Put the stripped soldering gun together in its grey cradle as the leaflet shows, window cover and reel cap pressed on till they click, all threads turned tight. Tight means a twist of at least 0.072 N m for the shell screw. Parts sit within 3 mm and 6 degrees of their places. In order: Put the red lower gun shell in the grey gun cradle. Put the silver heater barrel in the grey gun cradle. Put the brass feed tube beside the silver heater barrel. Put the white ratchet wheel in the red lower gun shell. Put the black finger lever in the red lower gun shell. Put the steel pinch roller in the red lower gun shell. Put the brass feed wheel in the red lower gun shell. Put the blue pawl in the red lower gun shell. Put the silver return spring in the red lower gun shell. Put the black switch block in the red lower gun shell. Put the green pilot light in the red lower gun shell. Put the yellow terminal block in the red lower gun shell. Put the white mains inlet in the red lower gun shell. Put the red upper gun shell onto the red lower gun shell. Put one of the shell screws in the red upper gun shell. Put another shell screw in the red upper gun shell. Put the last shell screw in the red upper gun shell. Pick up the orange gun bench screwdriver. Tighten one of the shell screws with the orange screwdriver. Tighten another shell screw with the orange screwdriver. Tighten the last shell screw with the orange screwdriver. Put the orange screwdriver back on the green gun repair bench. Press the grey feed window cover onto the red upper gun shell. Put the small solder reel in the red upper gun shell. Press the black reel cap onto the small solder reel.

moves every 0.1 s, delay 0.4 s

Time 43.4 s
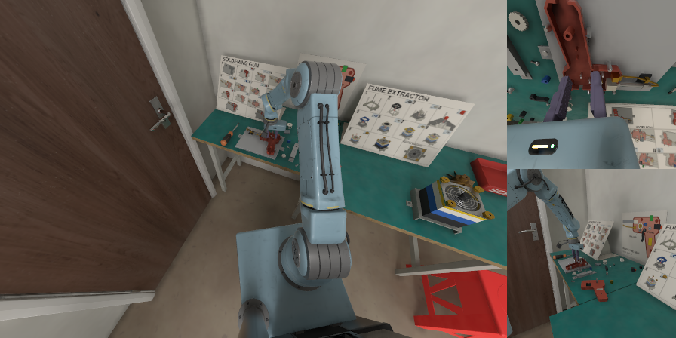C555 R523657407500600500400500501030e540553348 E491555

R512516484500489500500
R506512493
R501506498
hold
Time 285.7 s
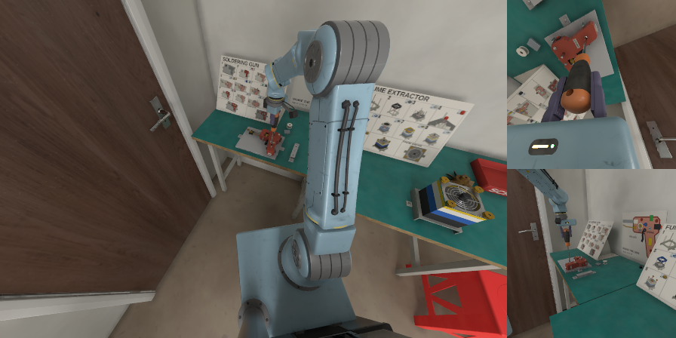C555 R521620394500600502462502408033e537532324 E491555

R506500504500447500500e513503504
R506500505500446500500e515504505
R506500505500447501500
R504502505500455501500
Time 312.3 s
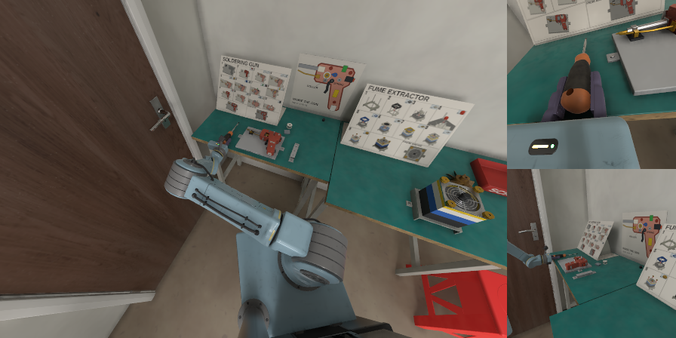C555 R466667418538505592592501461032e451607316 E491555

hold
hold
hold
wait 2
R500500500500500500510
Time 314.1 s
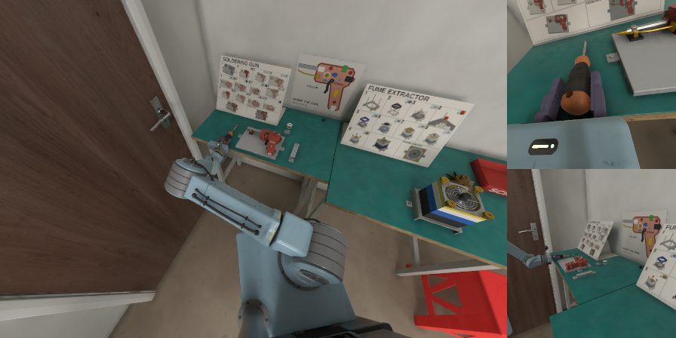C555 R467665418539505592592501461042e451604315 E491555

R547494509485507527500
R550497509484508529500
R551499508483509529500
R550499508483511527500
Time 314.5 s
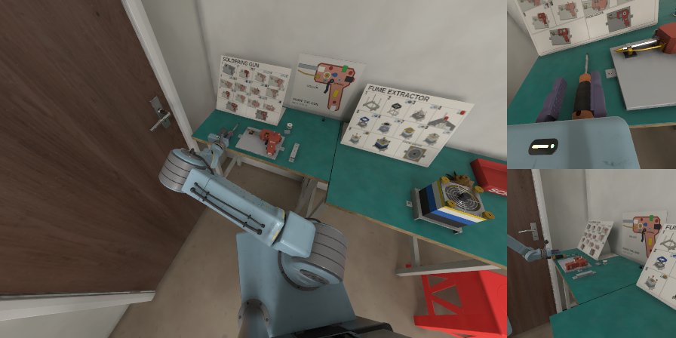C555 R473655419539516590591510459037e458586319 E491555

R546499507484512524500
R538500506486511520500
R533501506488510518500
R532502505488511516500e561486523
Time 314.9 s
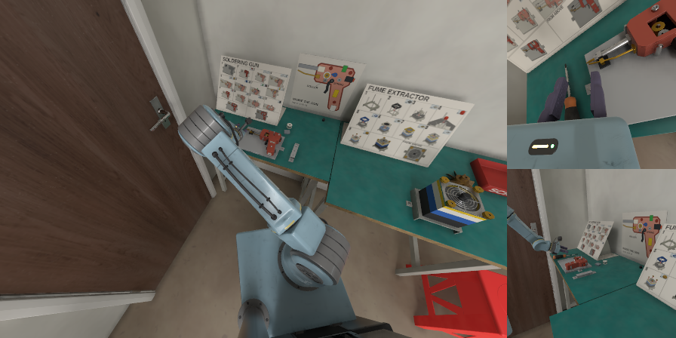C555 R495654423536553577575534443037e481565332 E491555

R533502504487512515500e564491522
R532502504487512514500e563496520
R534503504486513514500e561502518
R540504505484516515500e560509518
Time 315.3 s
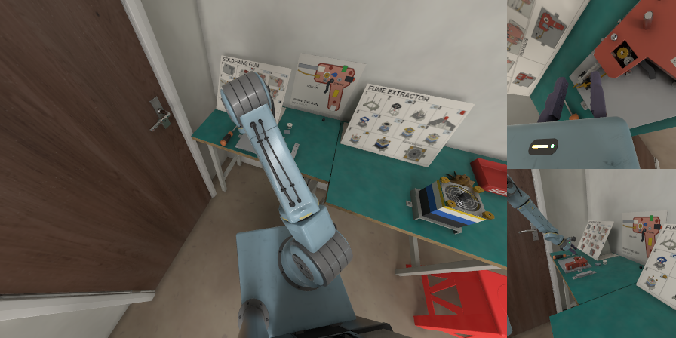C555 R511654426528575559553540425037e506556342 E491555

R545506506481518516500e559518519
R546507505479519516500
R543509505480519515500
R533516503485515511500
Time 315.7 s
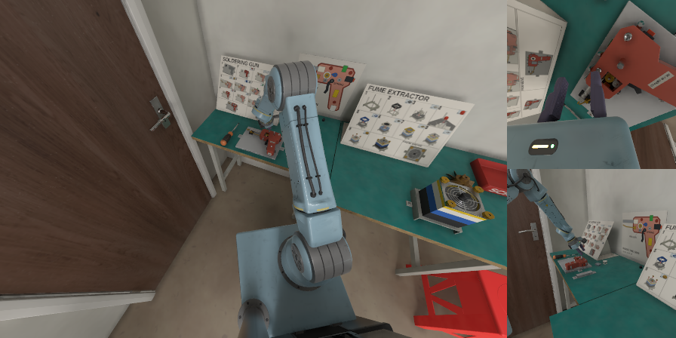C555 R526655428519591538528532409037e532556350 E491555

R520520502490509507500
R509516501495504503500
R503510500
hold
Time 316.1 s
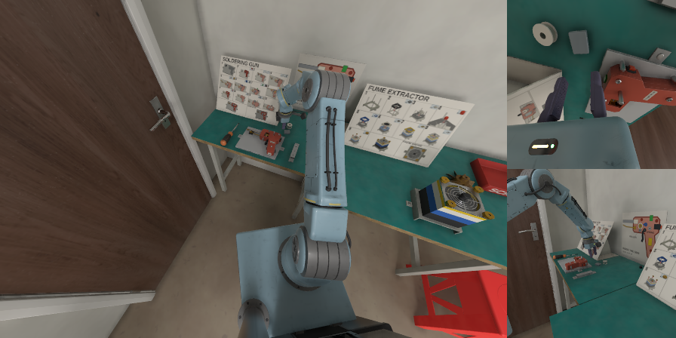C555 R545658430504600507497507400037e552569357 E491555

R500502500
hold
hold
hold
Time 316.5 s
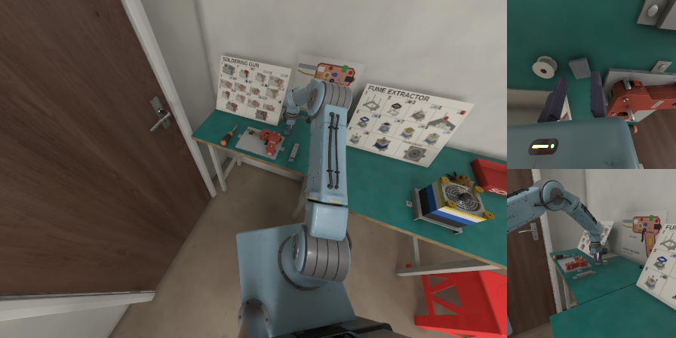C555 R548664430500600500491500400037e554574360 E491555

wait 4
R499507500
R499513501501500500500
R499513502
R500509502
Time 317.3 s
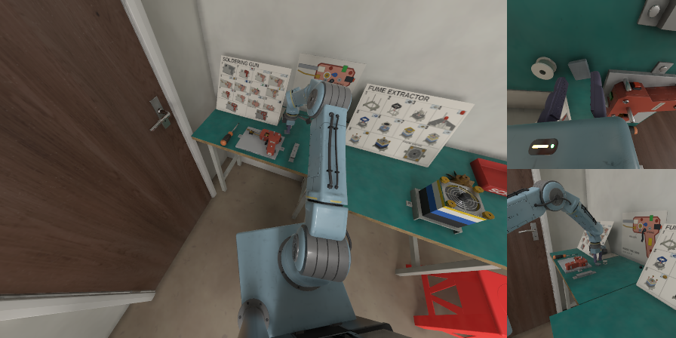C555 R548664430500600500491500400037e554574360 E491555

R500505502
R501502502
hold
hold
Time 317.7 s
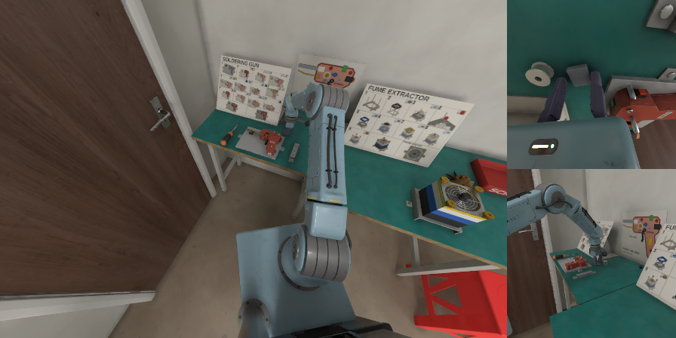C555 R548669431500600501491501400037e554577361 E491555

R500500500500500500463
hold
hold
hold
hold
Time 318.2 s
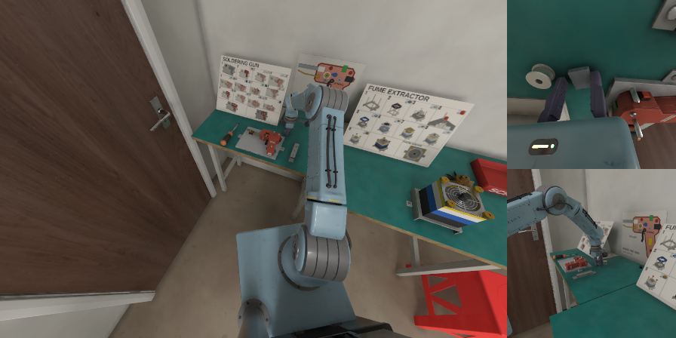C555 R548670431500600501491501400037e554578361 E491555

hold
hold
hold
R498483500500502500500
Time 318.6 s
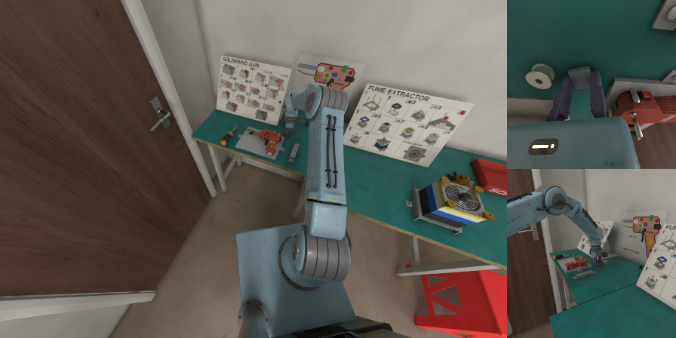C555 R548670431500600501491501400027e554578361 E491555

R496468499500507500500
R489468497500518500500
R481478495499530500500
R477484494499536500500
R478486493500536500500
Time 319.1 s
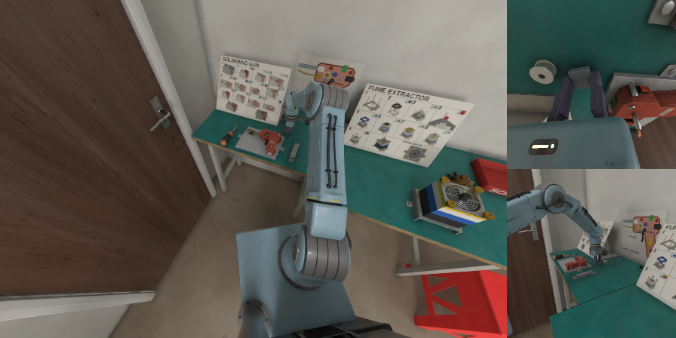C555 R547663431500600502487502401027e553573360 E491555

R479489494500536500500
R478492494500537500500
R477493494500537500500
R477494493499537500500
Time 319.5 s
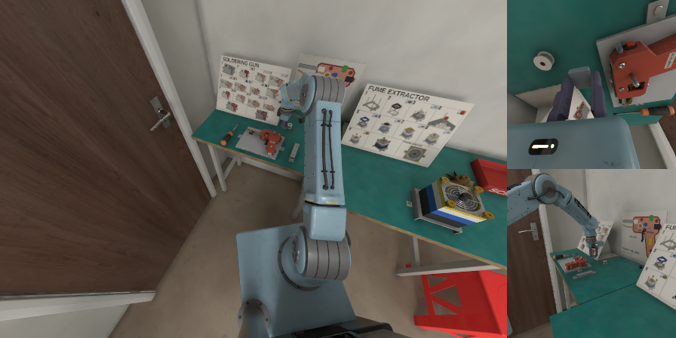C555 R539655429500600501441501419027e544566357 E491555

R477496494499537500500
R478498494500536500500
R478499494500537500500
R478502494500536500500
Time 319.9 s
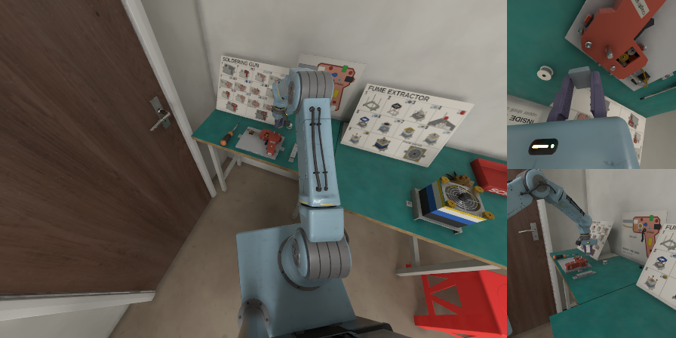C555 R529652426500600501407500463027e534563354 E491555

R480510495500532500500
R484517495499526500500
R492517497499515500500
R498513499
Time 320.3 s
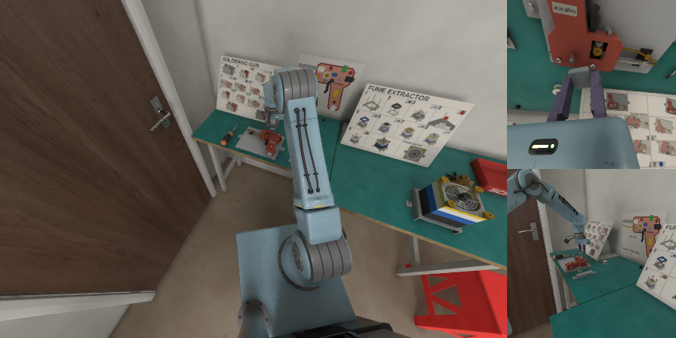C555 R519651423500600502401500517027e524562352 E491555

R500507500
R500503500
hold
hold
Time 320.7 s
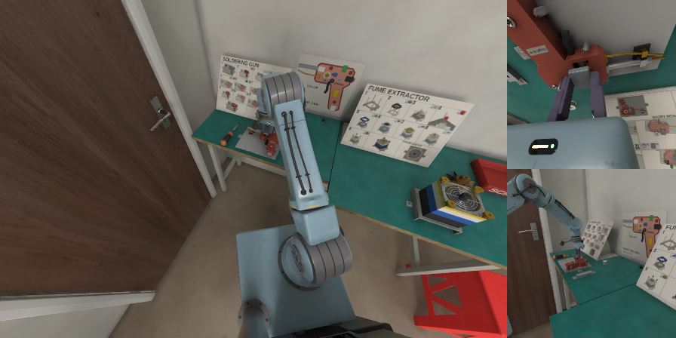C555 R515658422500600501409500541027e519565353 E491555

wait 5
R500501500
R500502500499500500500
R499503500498500501500
hold
R500503500
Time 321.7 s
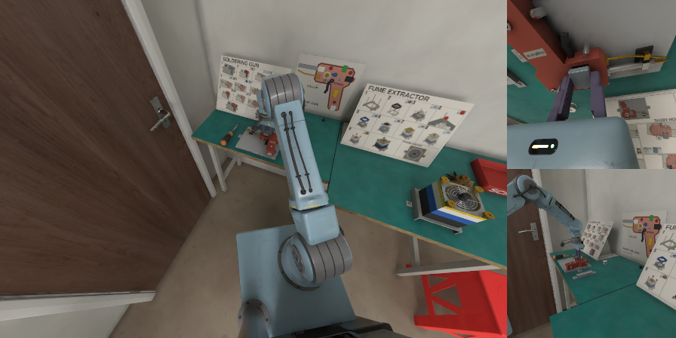C555 R515659422500600501409500540027e519565353 E491555

R500503500
hold
R500502500
hold
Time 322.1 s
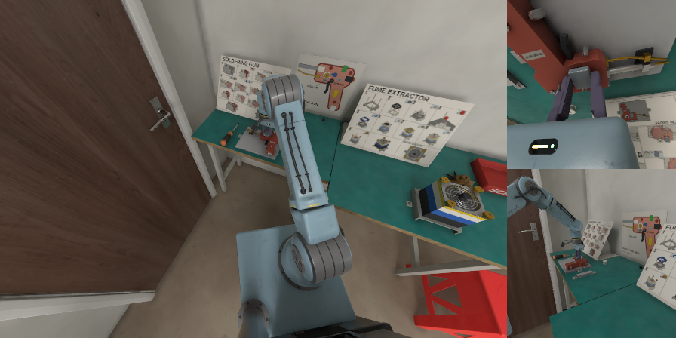C555 R515659422499600499408499540027e519566354 E491555

hold
hold
R500503500
R500505500
R500506500
R500507500
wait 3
R500506500
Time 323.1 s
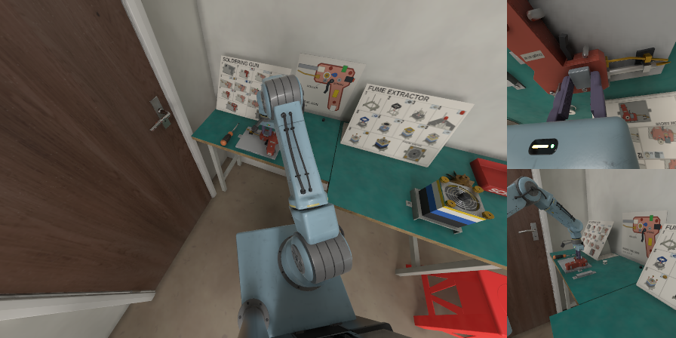C555 R515660422499600499409500540027e519567355 E491555

R500504500
R500502500
hold
R500501500
hold
hold
R500502500
R500504500
R500506500
R500508500
R500509500
R500510500
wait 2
R500508500
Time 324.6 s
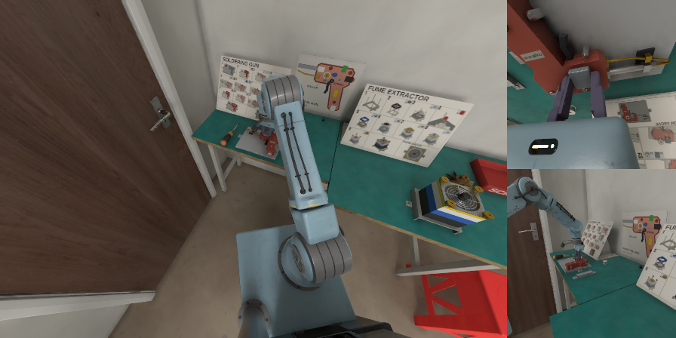C555 R515660423499600499409500540027e519567355 E491555

R500506500
R500504500
R500502500
R500500500
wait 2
R500500500500500500510
R500500500500500500505
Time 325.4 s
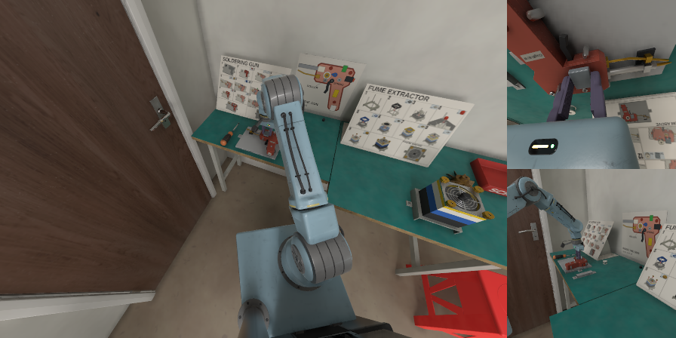C555 R515660422499600499409500540027e519567354 E491555

hold
hold
hold
R499498500
R499495501
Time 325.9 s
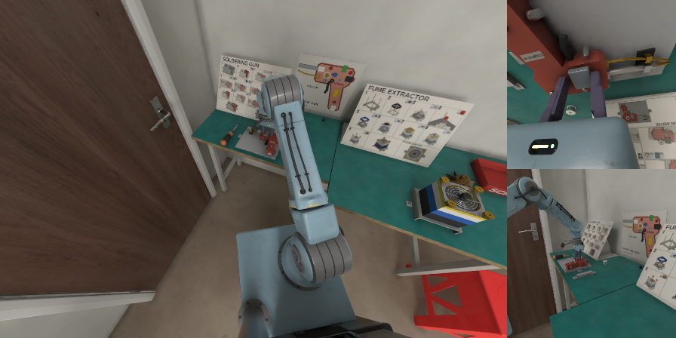C555 R515660422499600499409500540032e519567354 E491555

R499491501
R501486501
R504478503
R511475509500500500507
R527483521
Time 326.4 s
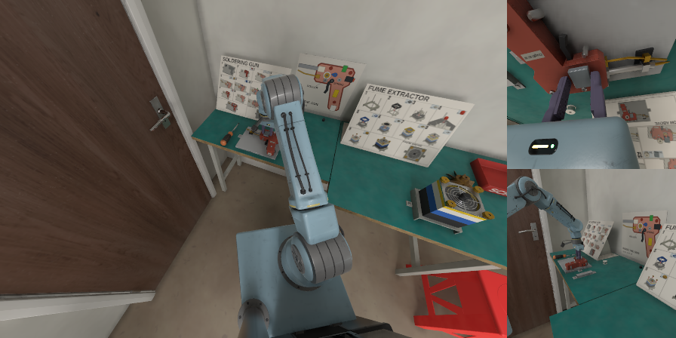C555 R514659422499600499409500540032e519566354 E491555

R540496531
R546504536501500500500
R544507534
R540510531501499500500
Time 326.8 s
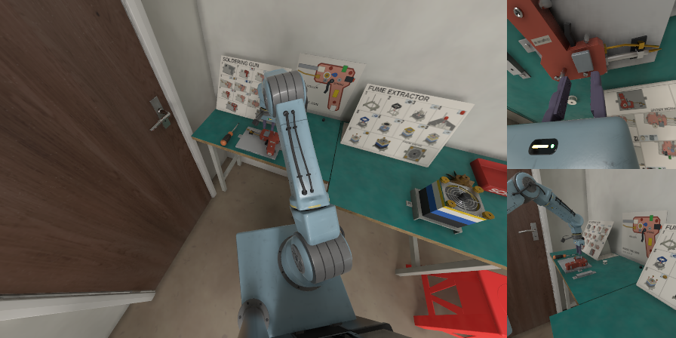C555 R518650425499600499409500540038e523565354 E491555

R538514529
R531520523501500500500
R523525517
R512521510
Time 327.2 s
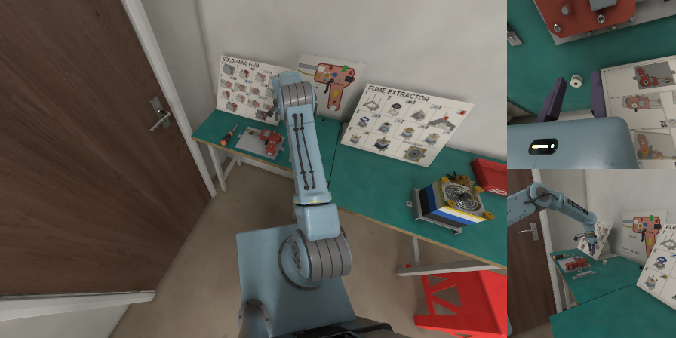C555 R537651440500600500408500540039e535580363 E491555

R504513504
R500506501
hold
R500501500
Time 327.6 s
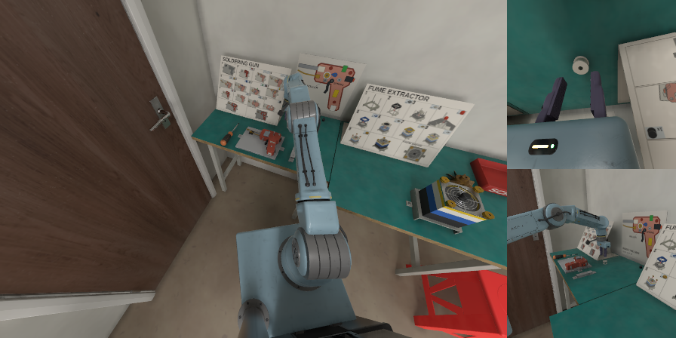C555 R549660449500600501408500540039e543598368 E491555

hold
hold
hold
hold
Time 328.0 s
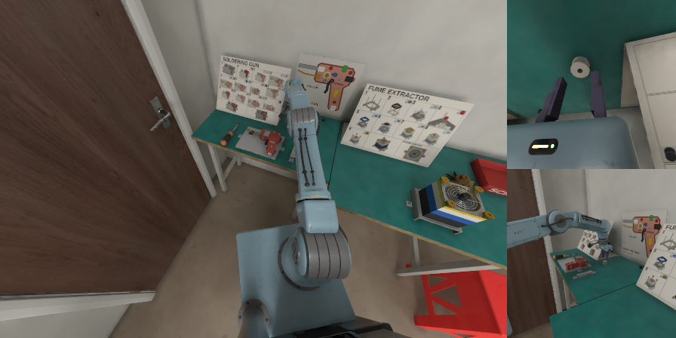C555 R549662449500600501408500540039e543600369 E491555

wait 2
R500507500
R500514500
R500516500
R501511500
R502508499
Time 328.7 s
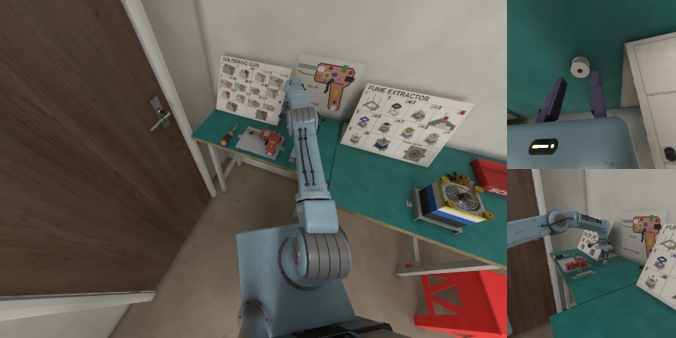C555 R549663449500600501408499540039e543600369 E491555

R502506499
hold
R501501500
R501500500500500500461
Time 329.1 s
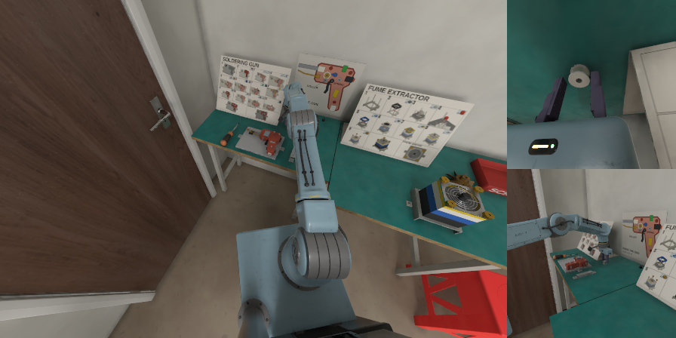C555 R550668449500600501408500540039e543602369 E491555

hold
hold
hold
hold
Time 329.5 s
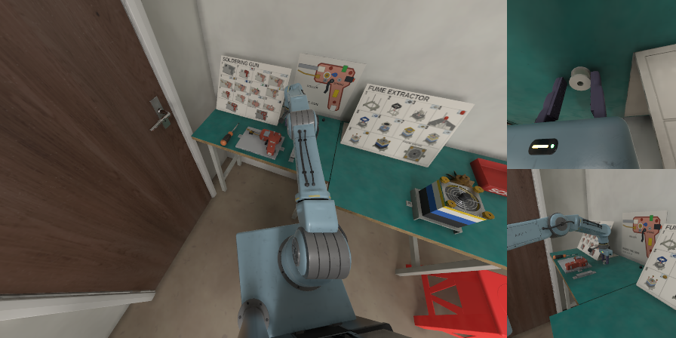C555 R550669449500600501408499540036e543603369 E491555

hold
R496487496500503500500
R491475491500508500500
R484473482501514499500
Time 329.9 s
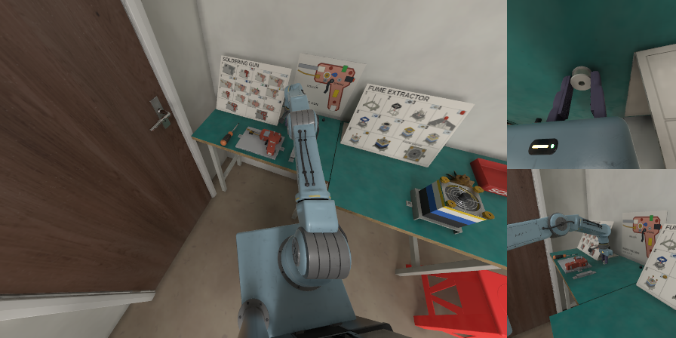C555 R550669449500600501408499540027e543602369 E491555

R478481475500520500500
R474482471499524500500
R470479466499529500500
R466478463500532500500
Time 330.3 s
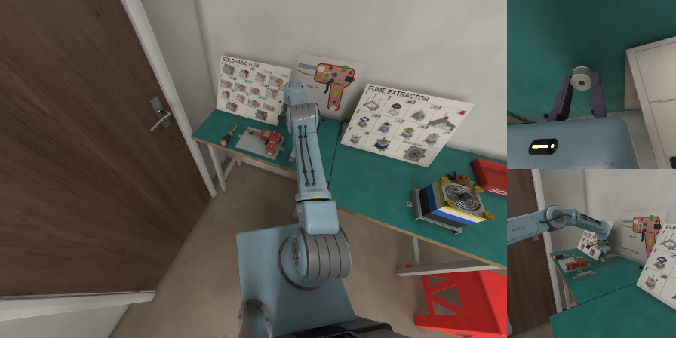C555 R546662445500600502414499550027e539589366 E491555

R467480464500531500500
R473487470499526500500
R485498483499515500500
R495505494
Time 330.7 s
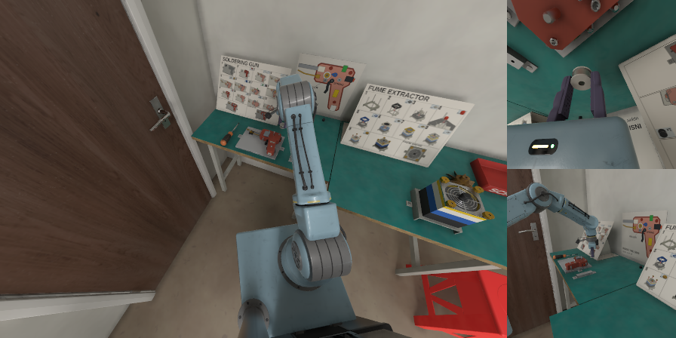C555 R533653430500600502442498582027e526568357 E491555

R500506500
hold
hold
hold
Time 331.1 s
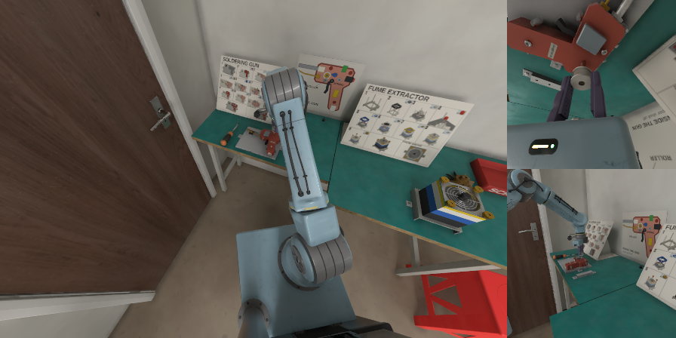C555 R526651422500600501464499593027e519562351 E491555

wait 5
R500501500
hold
R500502500501500501500
R501503500
R501502500
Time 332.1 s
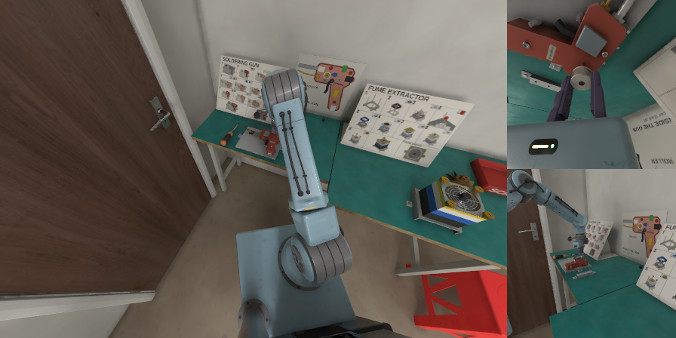C555 R526652422500600501463499593027e519562351 E491555

R500502500
R499503500
R499504500
R500505500
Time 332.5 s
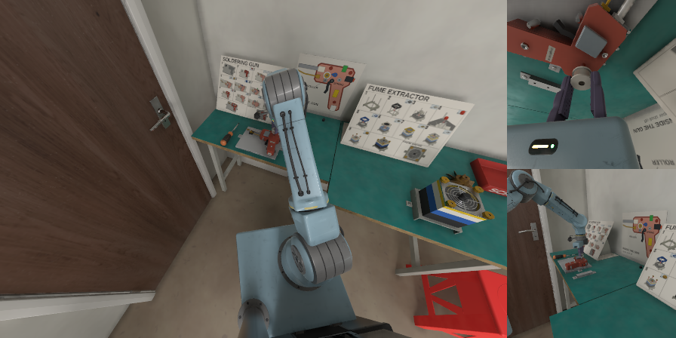C555 R526653422499600502464498593027e519562352 E491555

R500506500
R500506500
R500506500
R500505500
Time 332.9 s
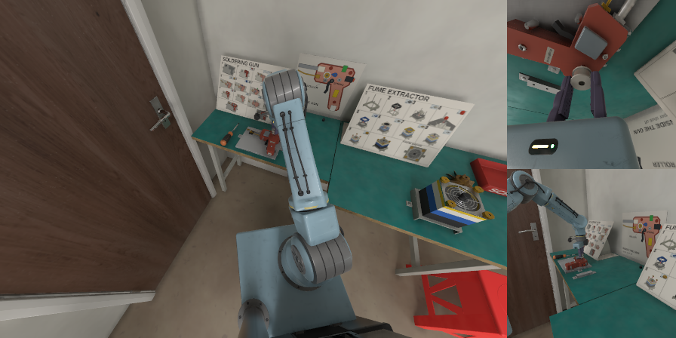C555 R526654422499600502463498593027e519563352 E491555

R500505500
R500505500
R500504500
R500503500
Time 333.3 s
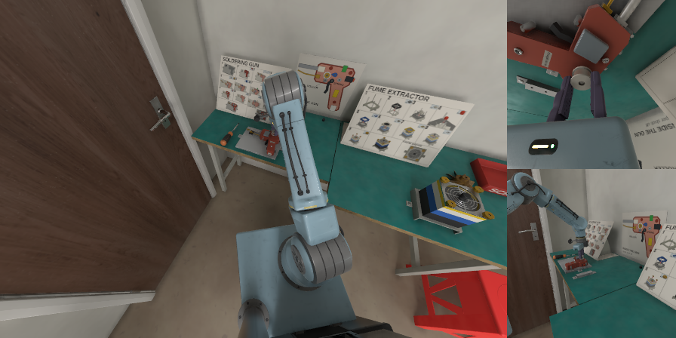C555 R526657422499600502463498593027e519564353 E491555

hold
hold
R500501500500500500510
R500501500500500500507
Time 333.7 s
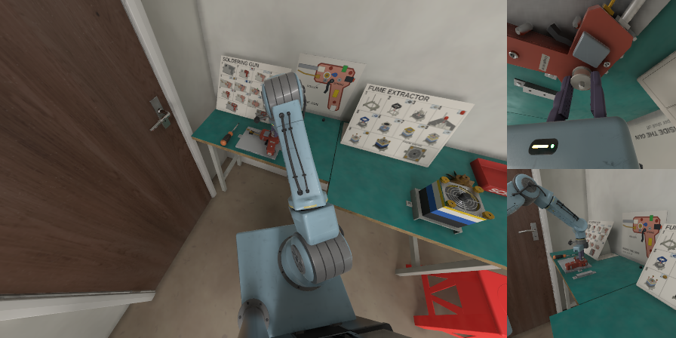C555 R526659422499600502463498593027e519565353 E491555

hold
hold
hold
R500498501
